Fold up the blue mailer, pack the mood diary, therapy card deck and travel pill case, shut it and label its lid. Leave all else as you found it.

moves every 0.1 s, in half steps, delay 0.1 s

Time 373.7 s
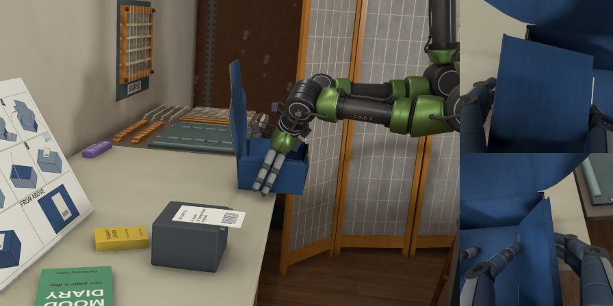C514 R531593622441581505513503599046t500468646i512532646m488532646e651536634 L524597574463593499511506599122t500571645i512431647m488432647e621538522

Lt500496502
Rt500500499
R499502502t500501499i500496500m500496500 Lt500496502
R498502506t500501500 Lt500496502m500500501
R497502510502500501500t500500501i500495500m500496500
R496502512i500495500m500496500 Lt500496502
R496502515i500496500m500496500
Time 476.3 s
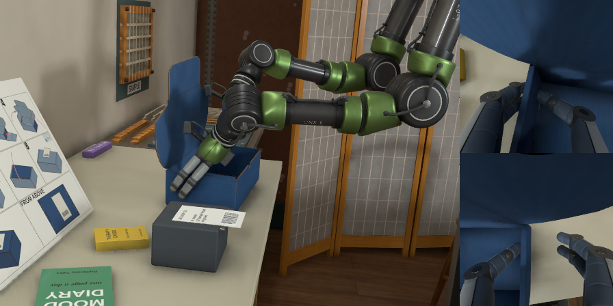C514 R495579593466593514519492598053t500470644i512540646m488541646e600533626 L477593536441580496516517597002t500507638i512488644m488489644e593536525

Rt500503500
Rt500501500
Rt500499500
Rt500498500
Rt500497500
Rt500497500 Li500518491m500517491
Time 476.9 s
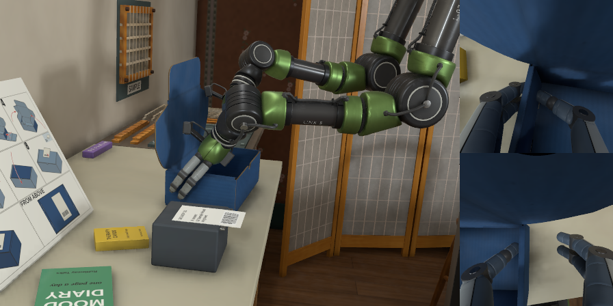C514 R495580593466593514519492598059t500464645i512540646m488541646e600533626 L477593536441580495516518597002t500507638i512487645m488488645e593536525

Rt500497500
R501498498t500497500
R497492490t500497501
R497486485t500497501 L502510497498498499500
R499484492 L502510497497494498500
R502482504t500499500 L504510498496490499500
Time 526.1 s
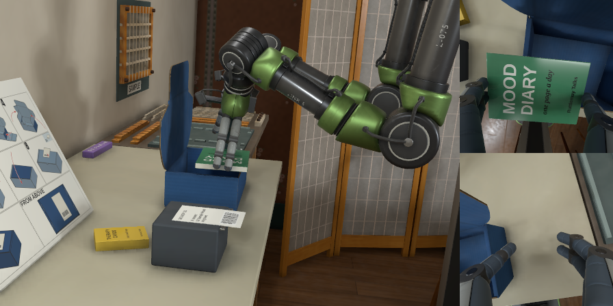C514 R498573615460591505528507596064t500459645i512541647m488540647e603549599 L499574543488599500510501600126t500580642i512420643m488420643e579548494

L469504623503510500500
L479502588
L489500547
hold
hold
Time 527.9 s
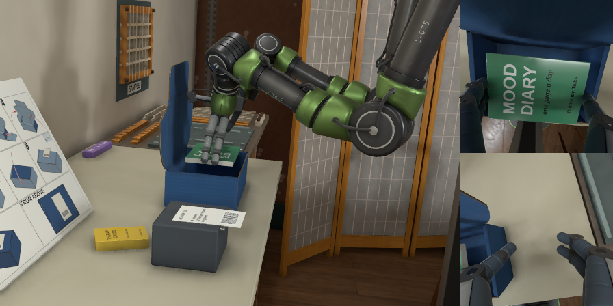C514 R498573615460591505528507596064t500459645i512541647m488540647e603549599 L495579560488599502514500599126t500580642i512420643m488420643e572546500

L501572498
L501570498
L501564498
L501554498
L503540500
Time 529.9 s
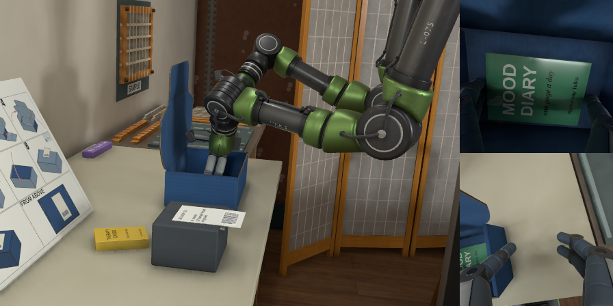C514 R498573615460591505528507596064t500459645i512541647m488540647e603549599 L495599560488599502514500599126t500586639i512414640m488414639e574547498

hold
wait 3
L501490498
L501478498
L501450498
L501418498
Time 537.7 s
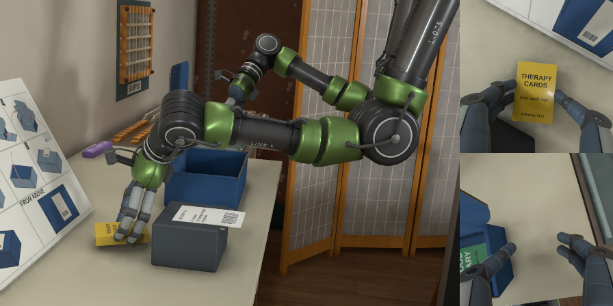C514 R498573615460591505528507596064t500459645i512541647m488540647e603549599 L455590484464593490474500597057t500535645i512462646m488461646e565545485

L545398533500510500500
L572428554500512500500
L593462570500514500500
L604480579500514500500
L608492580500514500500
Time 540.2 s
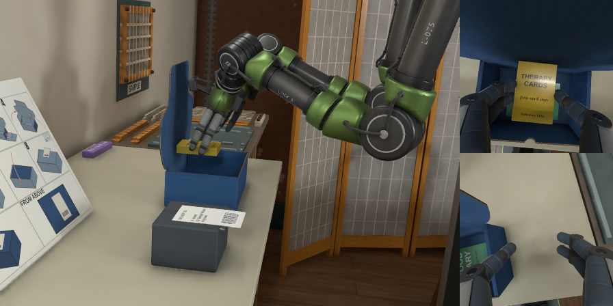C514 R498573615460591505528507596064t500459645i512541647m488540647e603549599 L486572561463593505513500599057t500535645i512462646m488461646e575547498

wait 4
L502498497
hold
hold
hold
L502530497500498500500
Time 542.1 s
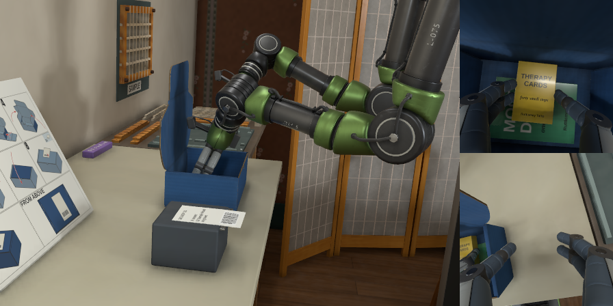C514 R498573615460591505528507596064t500459645i512541647m488540647e603549599 L487594561463593504513500599057t500535645i512462646m488461646e579548496

R488498509501472506500t500496500i500504500m500504500 Lt500487498i500513498m500511499
R472498519503446510500t500487500i500512500m500513500 Lt500496500i500505500m500504500
R461498528503426515500t500479500i500520500m500521500 Lt500501500i500499500m500499500
R457498529507422521500t500477500i500525500m500525500 Lt500502500i500498500m500498500
R454498530515426532500t500476499i500524499m500524499 L503486500t500503500i500496500m500496500
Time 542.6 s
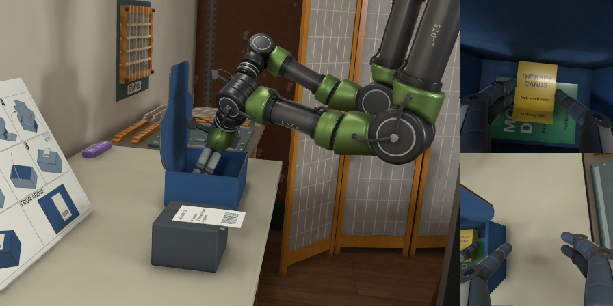C514 R493573618454589494499506600093t500444646i512554647m488555647e593547605 L487594561463593504513500599060t500537645i512461647m488461646e579548496

R454496530524434544500t500474493i500526493m500526493 L503468500t500503500i500496500m500495500
R454496530533442549500 L503438500t500508500i500494500m500493500
R456496527540444549500 L501414498i500497500m500497500
R459498524548444543500 L501398498
R463498522554444538500 L503398490m500501500
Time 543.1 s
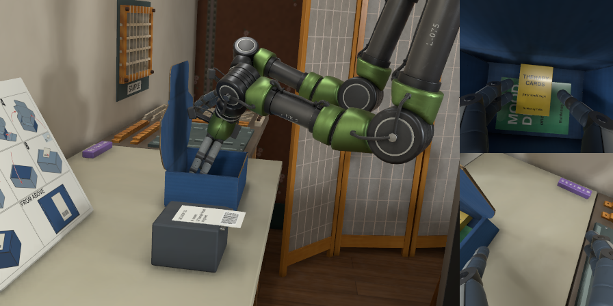C514 R484572624437576486460483590126t500416640i512583641m488583641e587546608 L487586561463593505513500599072t500544645i512455647m488454646e578548496

R464498520557444532500 L513420457502496501500
R465496518559442526500 L527446414503494500500
R469496517560440521500 L537468382504492501500
R472496516559440516500 L542474368504490501500
R472496516558438510500 L542478365503490502500
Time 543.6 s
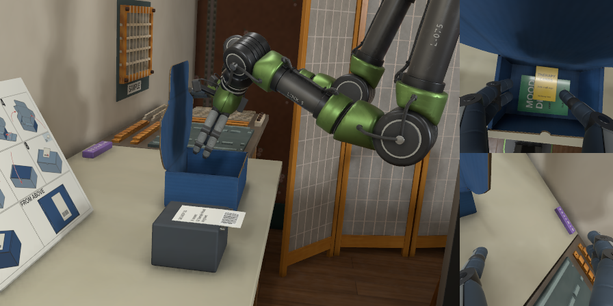C514 R475572629426566485436439547126t500414639i512584640m488585640e581544610 L490570547462592505510498599074t500546645i512455647m488455646e585549491

R469496517558436504500 L541478367503490502500
R468496518556434500500 L541480367502490501500
R468496518555434495500 L541480367502490501500
R468494518551434487500 L541480367502490501500
R465494518549434480500 L541478367504490501500
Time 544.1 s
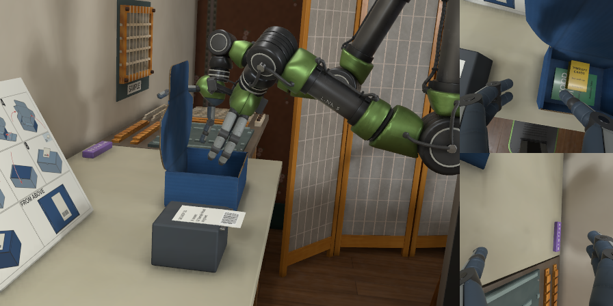C514 R469572633434572479429431487126t500414639i512584640m488585640e570540612 L498566520461592505503495600074t500546645i512455647m488455646e600549487

R462492519545434472500 L541478367504490501500
R460494519541434464500 L540480374503492500500
R456494521534438453500 L530486409500494500500
R454496523529444447500 L515492451
R454498523530446452500
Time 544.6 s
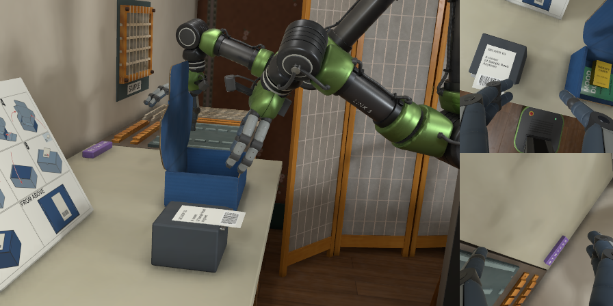C514 R461572637465591478434459437126t500414639i512584640m488585640e548525615 L505562496460591506498493600074t500546645i512455647m488455646e605548491

R460504519533444465500
R468518515538438484500
R479534511541434499500
R489560504538438507500
R497576500531448509500
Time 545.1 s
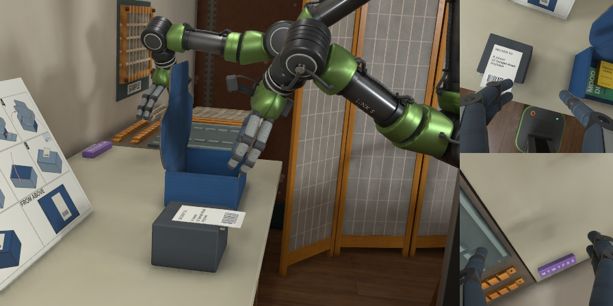C514 R454574641490599491458488410126t500414639i512584640m488585640e537515612 L505562495460591505497493600074t500546645i512455647m488455646e605548491

R500564500519468508500
R501538498511484506500
hold
hold
R503500500
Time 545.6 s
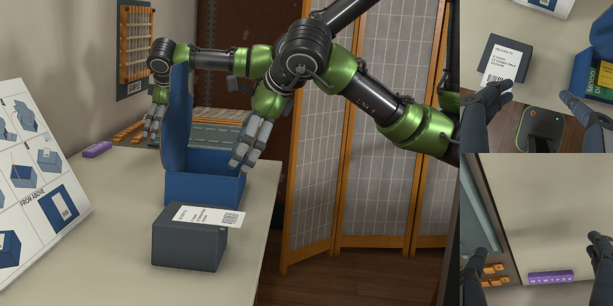C514 R453585642487599503481500402126t500414639i512584640m488585640e542521608 L505562495460592505497493600074t500546645i512455647m488455646e605548491

hold
B503500500
B511501500
B522503499
L496502499 B534504499
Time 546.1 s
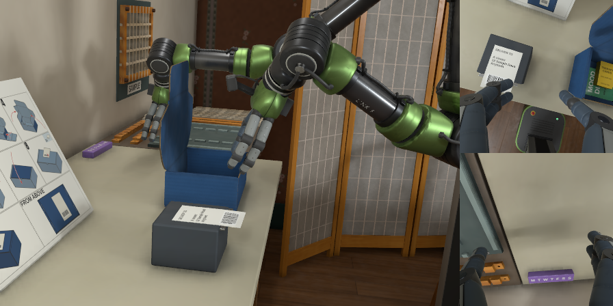C514 R451585642486599503481500402126t500414639i512584640m488585640e537521609 L503561495460591505497493600074t500546645i512455647m488455646e600548491

B543505499
B549505499
B551506499
B550506499
B545505499
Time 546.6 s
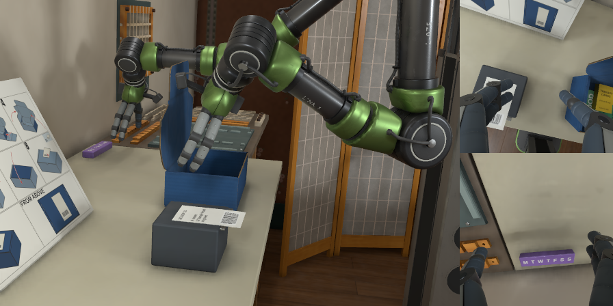C514 R426586644487599503480500402126t500414639i512584640m488585640e513521610 L477562496460592505498493600074t500546645i512455647m488455646e575548492

B538504499
B529503499
B518502499
hold
hold
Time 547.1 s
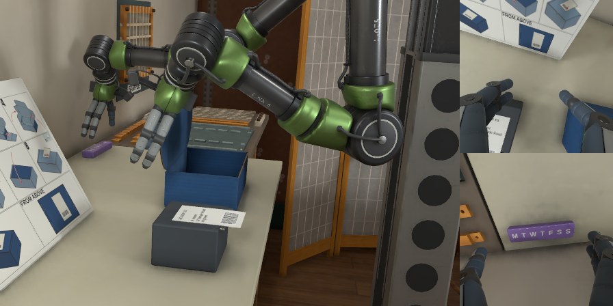C514 R410586645487599503480500402126t500414639i512584640m488585640e500521611 L462562497460592505498493600074t500546645i512455647m488455646e562548493

hold
hold
hold
hold
hold
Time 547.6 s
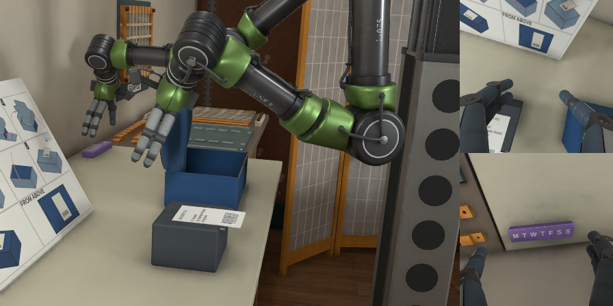C514 R411585645487599503480500402126t500414639i512584640m488585640e500521611 L463562497460592505498493600074t500546645i512455647m488455646e562548493

hold
hold
R499524489
R490552480499498502500
R489562479
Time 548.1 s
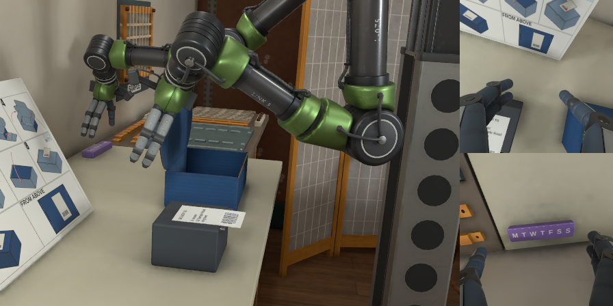C514 R411586645487599503480500402126t500414639i512584640m488585640e500521611 L463562497460591505498493600074t500546645i512455647m488455646e562548493

R493550487
R499540494
R503532500
R506522499
hold
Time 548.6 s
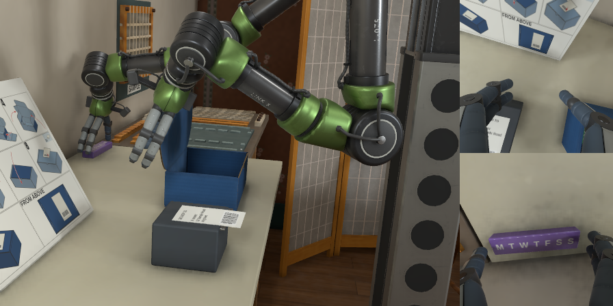C514 R409597642486599502481500402126t500414639i512584640m488585640e496516610 L462562497460592505498493600074t500546645i512455647m488455646e562548493

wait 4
R503496500
hold
R501496498
hold
hold
hold
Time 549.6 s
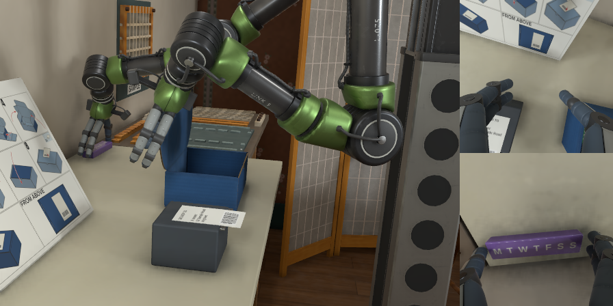C514 R409598642486599502481500402126t500414639i512584640m488585640e495516610 L462562497460592505498493600074t500546645i512455647m488455646e562548493

Rt500504502i500496502m500495503
Rt500505503i500495503m500494504
Rt500504503
Rt500503502i500497502m500494503
Rt500504502i500497502m500494503
Rt500505503i500496503m500494503
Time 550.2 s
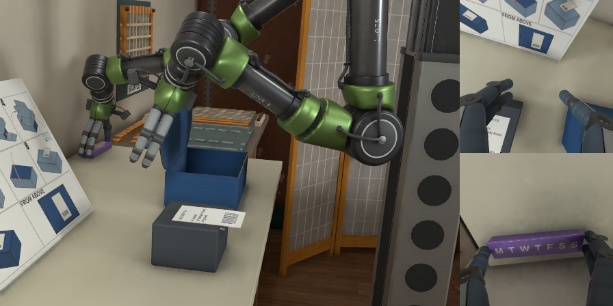C514 R409598642486599502481500402126t500419642i512579643m488578645e495516610 L462562497460592505498493600074t500546645i512455647m488455646e562548493

Rt500499500m500499500
Rt500499500i500499500m500499501
Rt500506502i500495501m500494502
Rt500515505i500491503m500488504
Rt500520507i500487505m500484505
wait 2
R503488500i500487504
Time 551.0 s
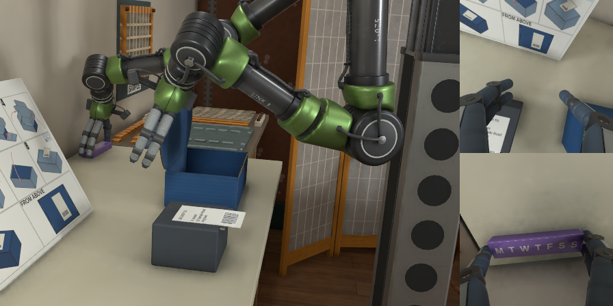C514 R409598642486599503481500402126t500422643i512577645m488576645e495516610 L462562497460592505498493600074t500546645i512455647m488455646e562548493

R504474498
R508448499
R517430498
R520416498
R521416499
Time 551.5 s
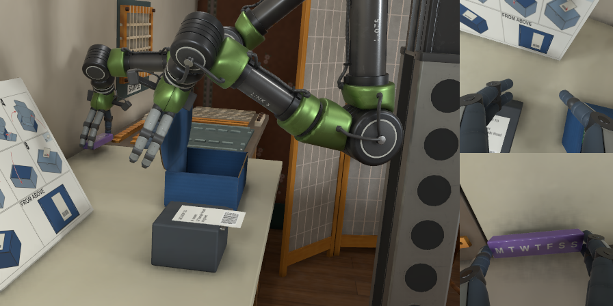C514 R411588641486599502481500402126t500422643i512576645m488576645e501522609 L462562497460592505498493600074t500546645i512455647m488455646e562548493

R514438498
hold
hold
hold
R503498500
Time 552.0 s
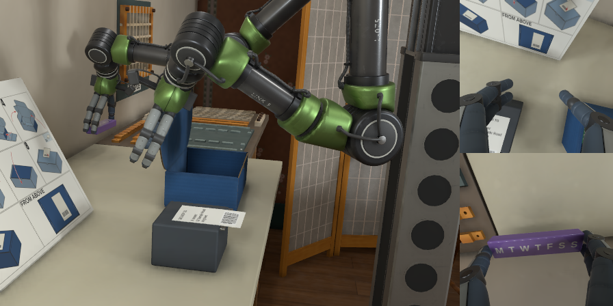C514 R413581641486599502481500402126t500422643i512576645m488576645e503524609 L462562497460592505498493600074t500546645i512455647m488455646e562548493

hold
R503492500 L503494500
R503480500e497480500 L503480500e496482499
R502462501e497462500 L500464500e496464499
R502450501i500488504m500484505e497446500 L500450500e498450499
R503448500e497444500 L503450500e498446499
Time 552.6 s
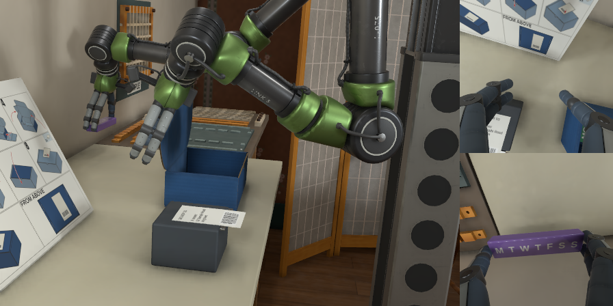C514 R413577641486599502481500402126t500422643i512576645m488576645e503519609 L462558497460592505498493600074t500546645i512455647m488455646e562544493

R503458500e497454500 L503458500e500456500
hold
hold
hold
hold
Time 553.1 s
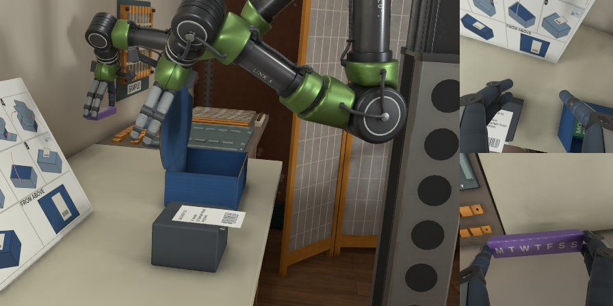C514 R413571641486599502481500402126t500422643i512576645m488576645e503514609 L462552497460592505498493600074t500546645i512455647m488455646e562538493

hold
hold
hold
B494499500
B481496500
B465493501
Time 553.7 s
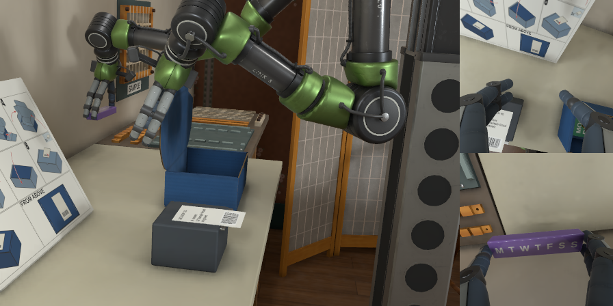C514 R413571641486599502481500402126t500422643i512576645m488576645e506514609 L463552497460592505498493600074t500546645i512455647m488455646e565538493

B455491501
B452490501
B458491500
B471494500
B488498500
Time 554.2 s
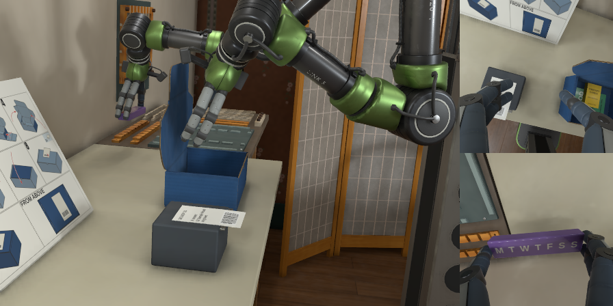C514 R439569642485599502481499402126t500422643i512576645m488576645e528514610 L489551498459591505498493600074t500546645i512455647m488455646e587538494

hold
hold
hold
hold
hold
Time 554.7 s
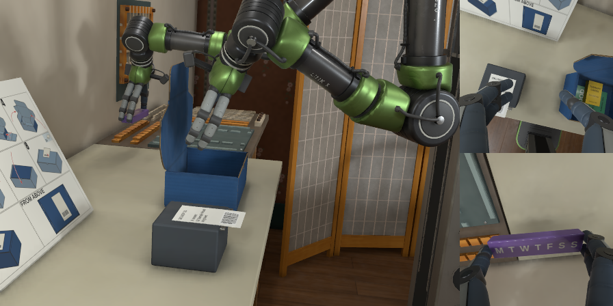C514 R436572642487599502481500402126t500422643i512576645m488576645e527513610 L486553498461592505498493600074t500546645i512455647m488455646e587538494

hold
hold
hold
hold
hold
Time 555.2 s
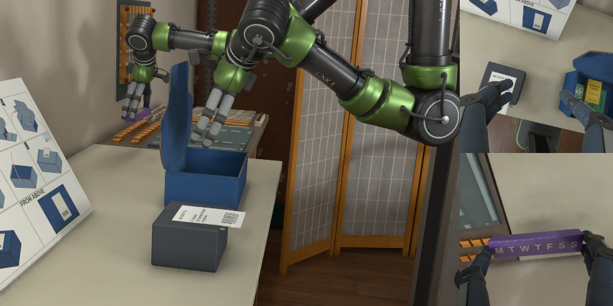C514 R438571642486599502481500402126t500422643i512576645m488576645e528514610 L488552498460591505498493600074t500546645i512455647m488455646e587538494

hold
R511496499500506500500
R542496492499532502500
R578496485499562504500
R610496480499580517500
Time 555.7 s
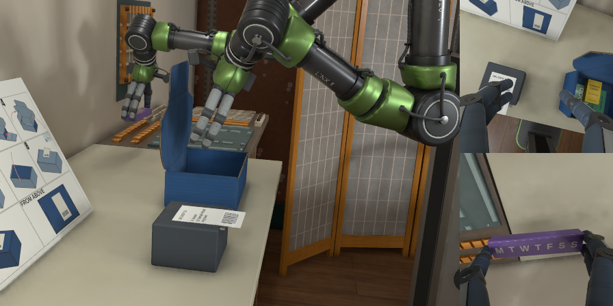C514 R441571641486599503472499404126t500422643i512576645m488576645e531516609 L488552498460591505498493600074t500546645i512455647m488455646e587538494

R627494478501582531500
R635494477499574550500
R638494476495568562500
R635496477487566569500
R628496479480570568500
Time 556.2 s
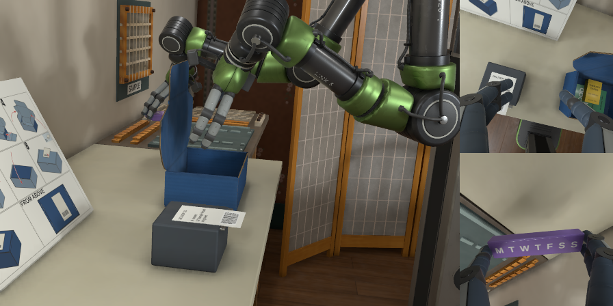C514 R466570636462591515429481432126t500422643i512576645m488576645e563535604 L488552498460592505498493600074t500546645i512455647m488455646e587538494

R617496480470574561500
R606496481462576554500
R596496481456578547500
R589496481450580537500
R579496478444580530500
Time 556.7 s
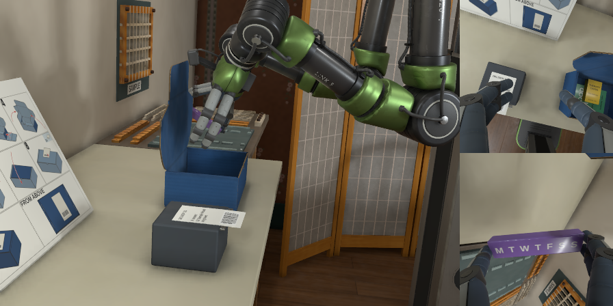C514 R488569632437574525422439483126t500422643i512576645m488576645e593539600 L488552498460592505498493600074t500546645i512455647m488455646e587538494

R569496470440580524500
R560498463436578516500i500489504m500483506
R552498457433576511500
R542500449431574504500
R536500442428574497500
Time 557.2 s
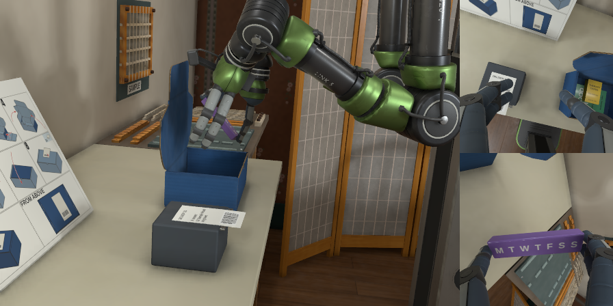C514 R501568625441576528443437552126t500422643i512576645m488576646e604538597 L488552498460592505498493600074t500546645i512455647m488455646e587538494

R527502433429572487500
R525502423432570477500
R522504410437568463500
R521504399443564453500
R515504387456560440500
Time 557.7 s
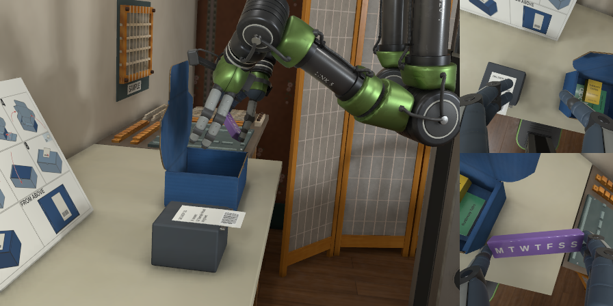C514 R506569611460590515474474593126t500422643i512576645m488576646e603538597 L488552498460592505498493600074t500546645i512455647m488455646e587538494

R509506378468552437500
R500504373482546445500
R496504369490538461500
R490504367496526479500
R487504368
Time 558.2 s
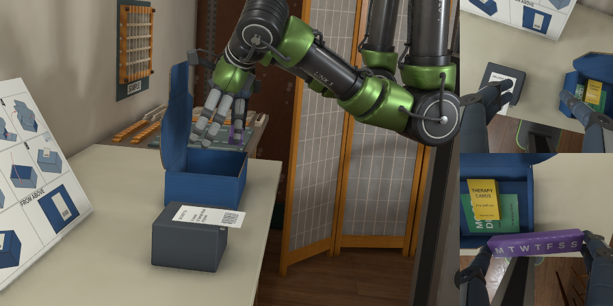C514 R507571584502600500509499600126t500422643i512576645m488576646e591539600 L488552498460592505498493600074t500546645i512455647m488455646e587538494

R486504369
R487502378
R491502411499500502500
hold
R498500483
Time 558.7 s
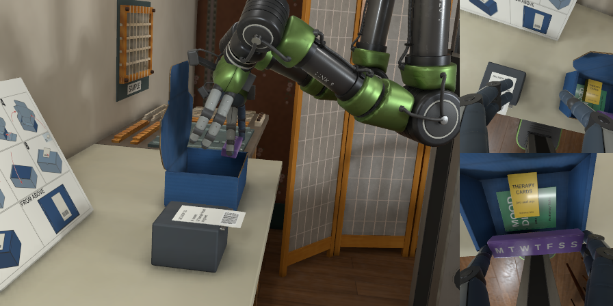C514 R505571561504600500513499599126t500422643i512576645m488576646e585539599 L488552498460592505498493600074t500546645i512455647m488455646e587538494

R500500497
hold
hold
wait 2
R500500503 L502500501
hold
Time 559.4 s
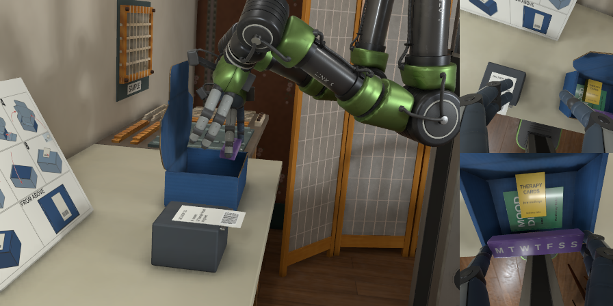C514 R504572559504600500513500599126t500422643i512576645m488576646e585539598 L488552498460592505498493600074t500546645i512455647m488455646e587538494

hold
R502500501
L502498501
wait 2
R497522500499500492500
R492544501497500485500
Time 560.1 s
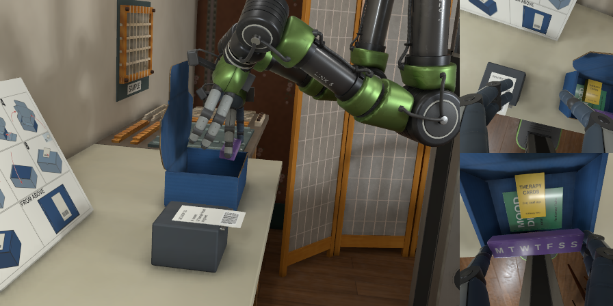C514 R504572559504600500513500599126t500422643i512576645m488576646e585539598 L488552498460592505498493600074t500546645i512455647m488455646e587538494

R492562501498500483500
R496566502498500486500
R504568501499500492500
R508566499
R508562499
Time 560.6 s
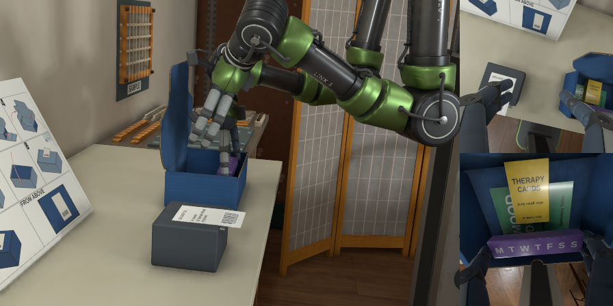C514 R503586559514599498513500599126t500422643i512576645m488576646e581539598 L487552498460592505498493600074t500546645i512455647m488455646e587538494

R506554499
R500540500
R497528500
R496516502
R499506502
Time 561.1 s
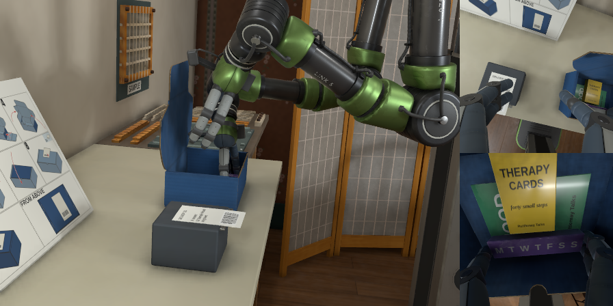C514 R503595559514599498513500599126t500422643i512576645m488576646e581539598 L488552498460592505498493600074t500546645i512455647m488455646e587538494

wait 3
Rt500513505i500492503m500487504
Rt500504502i500497501m500496502
Rt500499500i500501500m500501500
Rt500498499i500502499m500502499
Rt500497498i500503498m500503498
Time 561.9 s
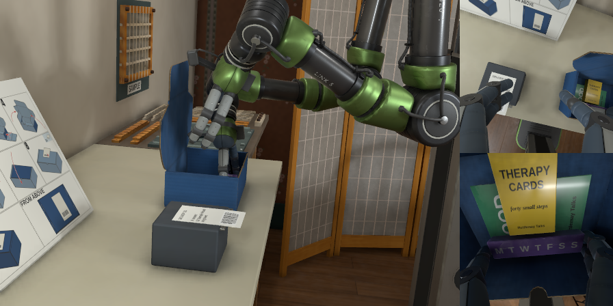C514 R503595559514599498513500599126t500419642i512578644m488578645e581539598 L488552498460592505498493600074t500546645i512455647m488455646e587538494

Rt500497498i500503498m500503498
Rt500498498
Rt500499499m500504497
Ri500502499m500504497
Rt500499500i500502499m500503498
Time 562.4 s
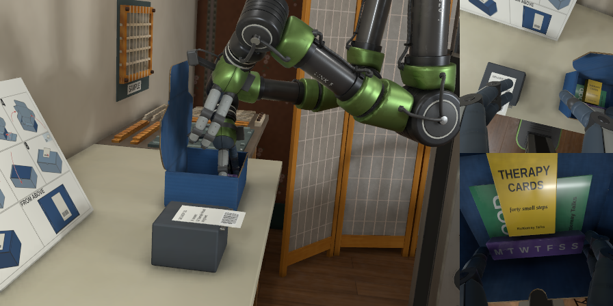C514 R503595559514599498513500599126t500417640i512581642m488582642e582539598 L488552498460592505498493600074t500546645i512455647m488455646e587538494

Ri500502499
Ri500502499
hold
R502486501
R500468500
R500440500
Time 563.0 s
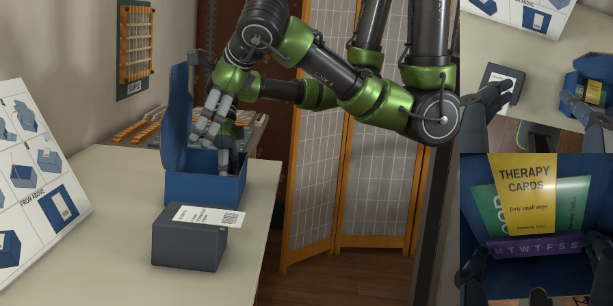C514 R503593559514599498513500599126t500416640i512583641m488584641e582539598 L488552498460592505498493600074t500546645i512455647m488455646e587538494

R497416500
R499398502
R499398502
R502426501
R502460501
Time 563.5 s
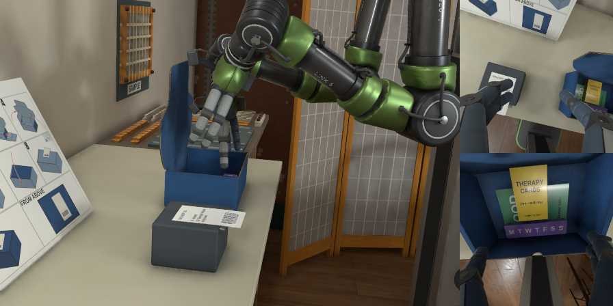C514 R502575559513599498513500599126t500416640i512583641m488584641e579538597 L488552498460592505498493600074t500546645i512455647m488455646e587538494

hold
hold
hold
hold
R499482537501504511500t500509505i500492505m500490505 L487520495523486493500t500501500
R498466574504508524500t500513506i500488506m500487506 L470542487547472486500
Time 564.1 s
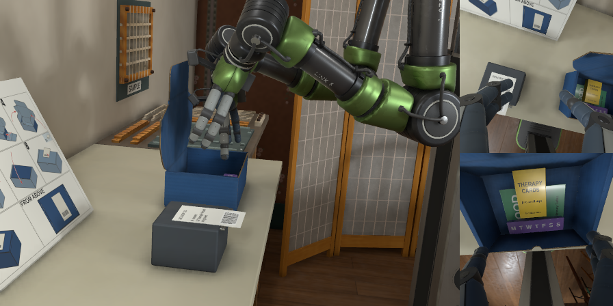C514 R502574559514599498513500599126t500416640i512583641m488584641e579538597 L488552498460592505498493600074t500546645i512455647m488455646e587538494

R495462613504512534500t500513505i500488505m500487505 L454560481564462477500
R494466630506512538500t500511502i500488502m500490502 L450564483571458472500
R494474640505512539500t500513500i500488501m500488501 L442560493570458466500
R493476642505512539500t500511500i500488500m500487500 L438552502570460463500
R492478643505512539500t500511500i500488500m500488500 L432538518568464459500
